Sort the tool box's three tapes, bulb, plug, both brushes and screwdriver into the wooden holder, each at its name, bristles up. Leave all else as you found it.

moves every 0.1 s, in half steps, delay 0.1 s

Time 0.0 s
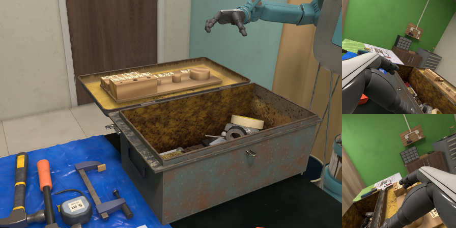C526 R547563538488534407401485508096t515488623i521606624m504606625e648556589 L601561402457540581590512542096t515512623i521394624m504394625e692570420

hold
B503496505
B509485518
B517472533
B524462544
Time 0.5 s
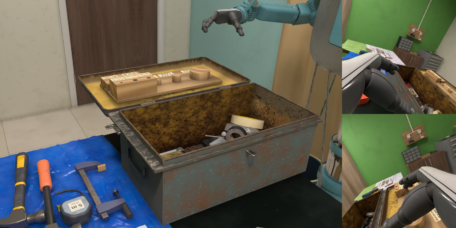C526 R542563536491534406401485504096t515488623i521606624m504606625e644556590 L601561402454539579588512545096t515512623i521394624m504394625e691570422

B528458548
B526460546
B520469537
B512482523
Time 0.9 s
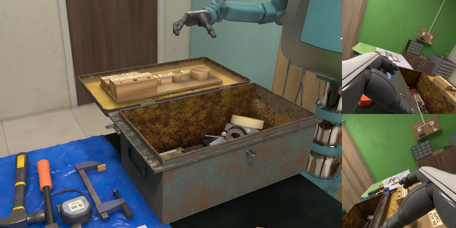C526 R518563529504534406402485490096t515488623i521606624m504606625e612556597 L595561405443540572581512557096t515512623i521394624m504394625e683570437

hold
hold
hold
hold
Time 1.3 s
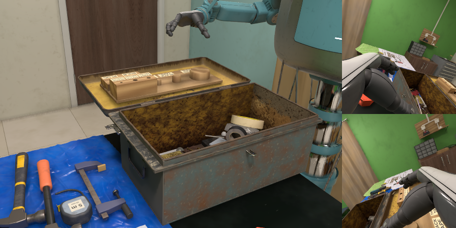C526 R516563526507534406402485487096t515488623i521606624m504606625e603556598 L595561404441539571579512559096t515512623i521394624m504394625e681570441

hold
hold
hold
hold
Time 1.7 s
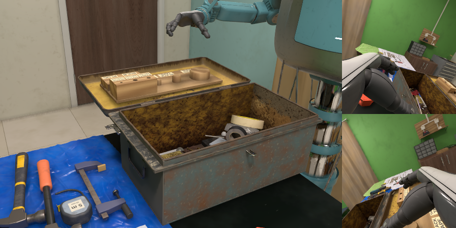C526 R515563527507534406402485488096t515488623i521606624m504606625e604556597 L595561404441540571579512559096t515512623i521394624m504394625e681570440

L500506500e509502496
R500498500e499506506 L500514500e518506490
Re497512509 L500520500e519512489
Re495514511 L500524500e518518490
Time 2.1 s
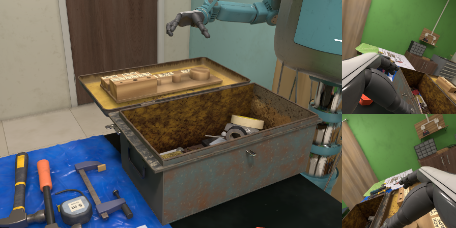C526 R515563527507534406402485488096t515488623i521606624m504606625e604557598 L595563405441540571580512559096t515512623i521394624m504394625e683571440

Re495518511 L500530500e516524491
Re493520512 L500534500e515528490
R500498500e492522513 L500538500e513532491
Re492524513 L499540498e513534491
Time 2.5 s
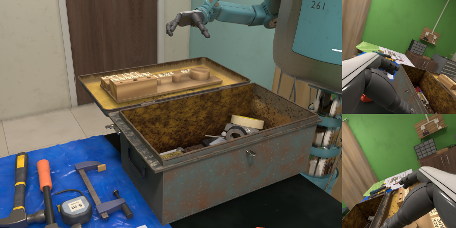C526 R515563527507534406402485488096t515488623i521606624m504606625e603561600 L595570405441540571580512559096t515512623i521394624m504394625e686576438

Re492524513 L500542500e513534491
Re491524511 L500540500e512534492
Re492524510 L500538500e512532492
Re491522508 L500536500e510530493
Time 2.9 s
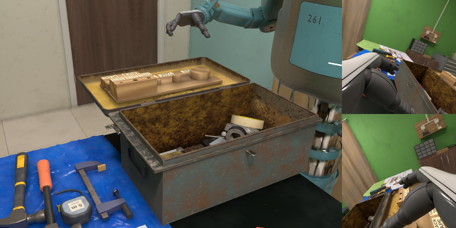C526 R515563527507534406402485488096t515488623i521606624m504606625e601566603 L595579404441540571580512559096t515512623i521394624m504394625e689583436

Re493520507 L500534500e510528493
R500502500e495518506 L500528500e510522493
Re495514503 L500522500e510516493
L500516500e508510494
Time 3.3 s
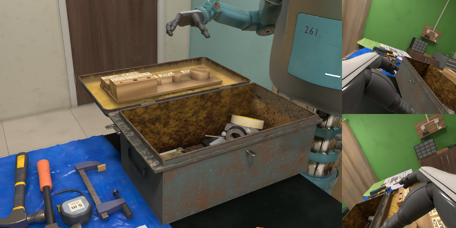C526 R515563527507534406402485488096t515488623i521606624m504606625e599570605 L595586404441540571579512559096t515512623i521394624m504394625e691589434

L501510502e509504496
Le508498497
hold
hold
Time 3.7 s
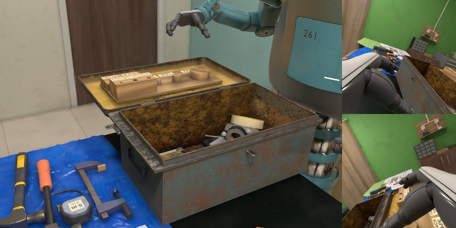C526 R515563527507534406402485488096t515488623i521606624m504606625e598571606 L595587405441540571579512559096t515512623i521394624m504394625e693590433

hold
hold
R483512492507496503500 L491488516
R469520487511492505500 L485476527
R477516491508494502500 L487482523
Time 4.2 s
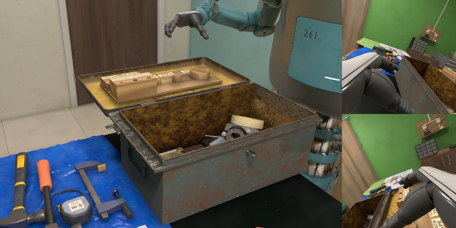C526 R513564526508537407402484485096t515488623i521606624m504606625e596571606 L594586407441539571580512559096t515512623i521394624m504394625e693590433

R493506497
hold
R500500500
hold
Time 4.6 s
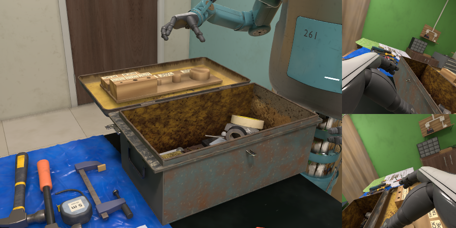C526 R511566525510539408403484483096t515488623i521606624m504606625e591571607 L593584409441540571580512559096t515512623i521394624m504394625e693590434

Ri499500500m500493500
Ri497500500m500467494
Ri495500500m501445473
Ri495500500m502450457
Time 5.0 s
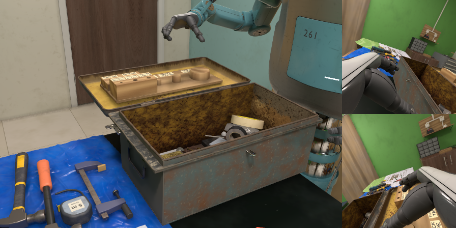C526 R511566525510539408403484483092t515488623i519606624m504583622e591571607 L593584409441540571580512559096t515512623i521394624m504394625e693590434

Rm502473461
hold
Rm500497492
Rm500500495
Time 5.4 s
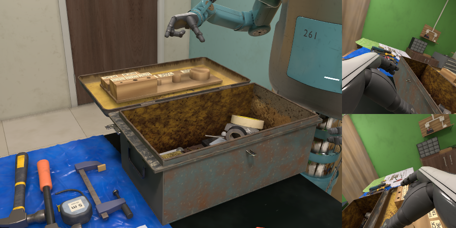C526 R511566525510539408403484483072t515488623i515605624m506544580e591571607 L593584409441540571580512559096t515512623i521394624m504394625e693590434

Rm500500496
R496502498501498502500t500504501i500490502 L496494508
R487508495504496502500t500510501i500485501 L486480526
R476516490508494502500t500511501i500484497 L478468542
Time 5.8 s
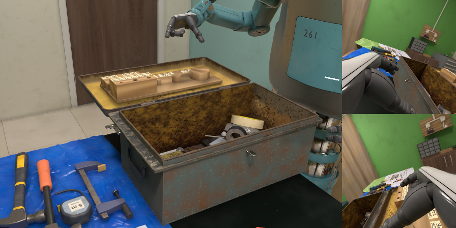C526 R511566525510540409403484482066t515490624i515599625m506543575e591571607 L592583410441540571580512559096t515512623i521394624m504394625e693590434

R468522488512492504500t500511500i500488491 L476466543
R460526481516488506500t500511495i501489483 L480470535
R449534467522484507500t500512488i501490487 L485478527
R443534449527482508500t500512483i501490492 L489484520
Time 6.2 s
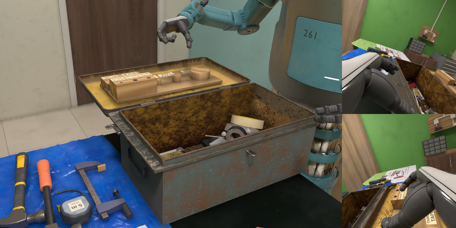C526 R503572521516549414405483473040t516506622i516579612m506543574e580570608 L588577419441540571580512559096t515512623i521394624m504394625e692590434

R455520427531484510500t500509487i501490498 L492492510
R475502410533486509500t501511493i501490500
R497484400529490507500t501510498i501489500 L500500500
R512474404523494506500t502511499i501495500
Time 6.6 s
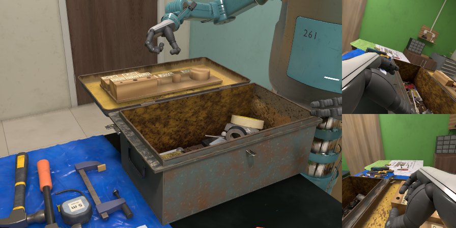C526 R495576505522568430410486458021t516520607i517567608m506543574e554561607 L587575421441540570579512559096t515512623i521394624m504394625e691591433

R516474424518498505500t501508500i501496500e414424469
R515478441514500503500e436452466
R513480448512500504500t500499500i500498499e456510453
R514478439512498504500t500502498i501493497m500500498e463562428
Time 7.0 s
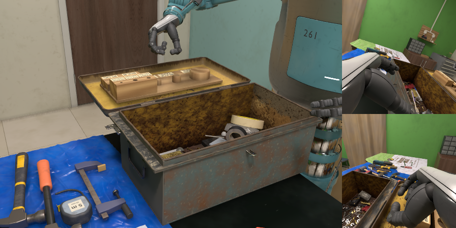C526 R498571491522577440412489454008t517530607i518562608m506543574e535546600 L587575421441539571580512559096t515512623i521394624m504394625e691591434

R519474424515496504500t500502500i500499500m500501500e457576394
R521470413518496505500t500503500m500500501e448558371
R521466403521496505500t501506498i501497498m500500499
R523464399522496504500t500501500i499501500m500500501
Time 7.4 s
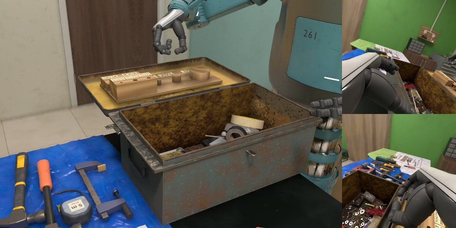C526 R501566474521584451413493451006t517532606i518560608m506544574e525559579 L587575421441540571580512559096t515512623i521394624m504394625e691591433

R527466397523496506500i499502501
R528478399523496506500m500500501
R533508407526500506500
R537542424524506507500
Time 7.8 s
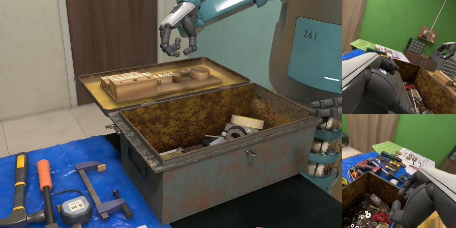C526 R506561455520592465415498448005t518533606i518561608m506544575e516558547 L587575421441540571580512559096t515512623i521394624m504394625e691591433

R537572451519510506500
R533592477513512505500
R532602493511512505500
R531604496509512503500
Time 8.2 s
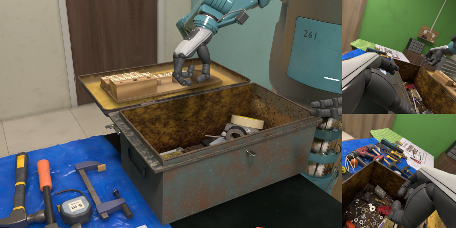C526 R514578444513597480411503455005t518532606i518561608m506544574e519561532 L587575421441540571580512559096t515512623i521394624m504394625e691591433

R529602497509512503500e527536494
R529598497511512505500e526532492
R526592499509512503500
R525586497509510503500
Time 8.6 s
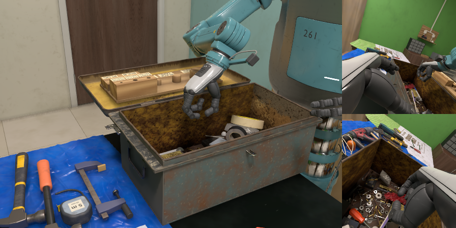C526 R520600444509599486407503463005t518532606i518561608m506544574e525569530 L587575421441540571580512559096t515512623i521394624m504394625e691591433

R521576498508510504500
R521566498507508503500
R516556499506506501500
R513550498504506502500
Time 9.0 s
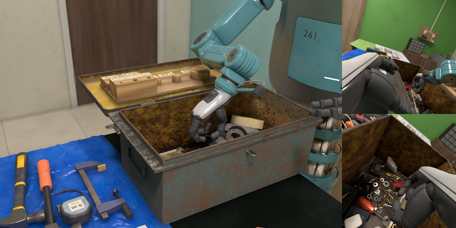C526 R525615443507599492405504470005t518532606i518561608m506544574e531575527 L587575421441540571580512559096t515512623i521394624m504394625e691591433

R512540499504506502500
R509528499
R504514499
R501506502
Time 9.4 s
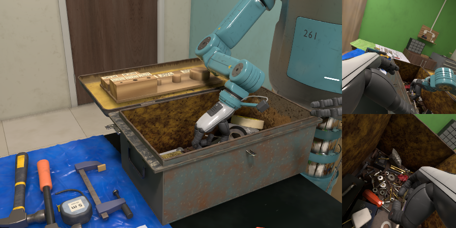C526 R527623443505600494404503473005t518532606i518561608m506544574e535579526 L587575421441540571580512559096t515512623i521394624m504394625e691591433

R500502500
hold
hold
hold
Re492490496
